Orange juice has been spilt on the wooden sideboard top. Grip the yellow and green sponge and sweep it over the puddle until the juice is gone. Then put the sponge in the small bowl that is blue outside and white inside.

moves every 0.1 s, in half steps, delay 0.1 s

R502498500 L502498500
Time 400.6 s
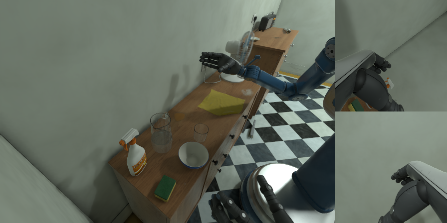C541 R565605478413483453456482588136t521485675i530648677m506649678r482650673l460647646e730670488 L550616298464483592589523539136t521515675i530352677m506351678r482350673l460353646e699637214

R498500490502500498500t500503501i500497501m500496500r500496500l500497501
R492502476504498496500t500507501i500493501m500493500r500493500l500495503
R482504458508496492500t500510501i500490501m500490500r500490500l500493504
R474508442512496488500t500511500i500490500m500489500r500490500l500494503
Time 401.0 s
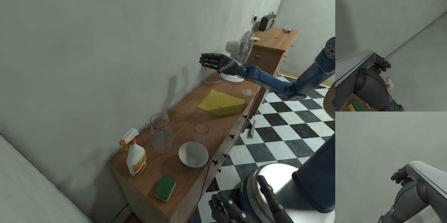C541 R563606474413486452455481587132t521490677i530643678m506644678r482644673l460644648e729670489 L550616298464483592589523539136t521515675i530352677m506351678r482350673l460353646e699637214

R467510426516496484500t500510500i500490500m500489500r500489500l501494503e444482550
R463512414518494482500t500510500i500490500m500489500r500489500l501494503e428478557
R461512408518492482500t500510500i500489500m500489500r500489500l500495502e412476555
R459512406518492480500t500506500i500496500m500495500r500495500l500493503e402476549
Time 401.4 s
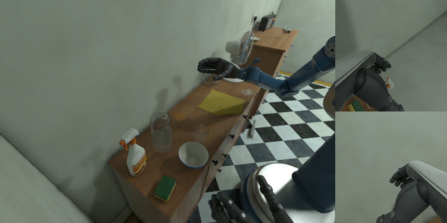C541 R555610457414502449450477583106t521503677i530630678m506630678r482631673l461635652e717667497 L550616298464483592589523539136t521515675i530352677m506351678r482350673l460353646e699637214

R459512406520492480500t500505500i500496500m500495500r500495500l500493503e392476539
R459512408520492480500i500499500m500499500e386478527
R457514408520492480500t500509500i500495500m500497500e382482511
R457512406520492480500t500501500i500499500e378484495
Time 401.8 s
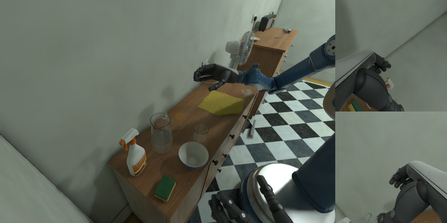C541 R546614436418521447443474578094t521509677i530625678m506625678r482624673l461628655e696665503 L549616298464483592589523539136t521515675i530352677m506351678r482350673l460353646e699637214

R457512406520492480500t500505500i500498500m500498500e378486481
R457512406520492480500t500497500i500501500e380488467
R457512404518492480500e382490455
R457512404518492480500
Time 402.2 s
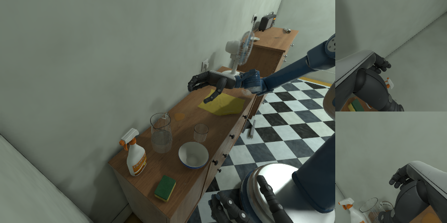C541 R536618416424539448436472572089t521512677i530623678m506623678r482624673l461627655e671663497 L549616298464483592589523539136t521515675i530352677m506351678r482350673l460353646e699637214

R457512404518490480500
R457512406518490480500e395482431
R457512406518492480500e399476427
R457514406518494480500m500501500e405474419
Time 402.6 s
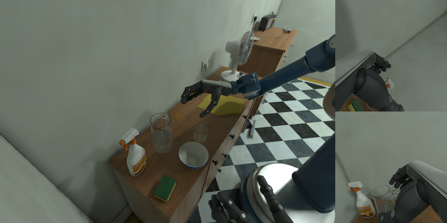C541 R527623395434557451428473564091t521510677i530623678m506623678r482624673l461627655e648661483 L550616298464483592589523539136t521515675i530352677m506351678r482350673l460353646e699637214

R457516404518494480500e411472415
R455518406518492482500e419470415
R455518406518492482500e425466413
R457522408518494482500e431464411
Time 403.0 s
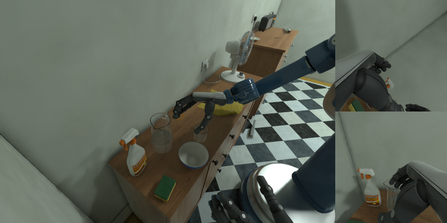C541 R518628374446572457422475557092t521510677i530623678m506623678r482624673l461627655e629656465 L550616298464482592589522539136t521515675i530352677m506351678r482350673l460353646e699637214

R457526408518494482500e437462409
R457532408518494482500e445460408
R459540412518494482500e453460410
R461548418516494482500e461462414
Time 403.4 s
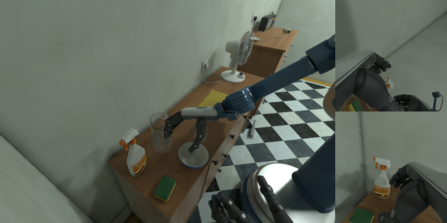C541 R509636355459585466416479550092t521510677i530623678m506623678r482624673l461627655e616647446 L549616298464483592589522539136t521515675i530352677m506351678r482350673l460353646e699637214

R463560426514494484500e471470420
R465568436512496488500e483476428
R470572450508498494500e494488442
R476568464e504500458
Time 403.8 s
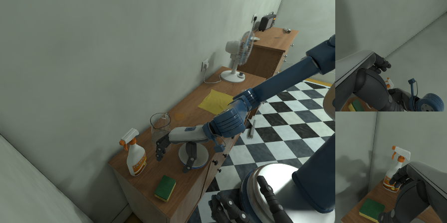C541 R501650339471592475412485545092t521510677i530623678m506623678r482624673l461627655e609640429 L549616298464483592589522539136t521515675i530352677m506351678r482350673l460353646e699637214

R482560478498500502500e508508474
R488544486
R494526494
hold
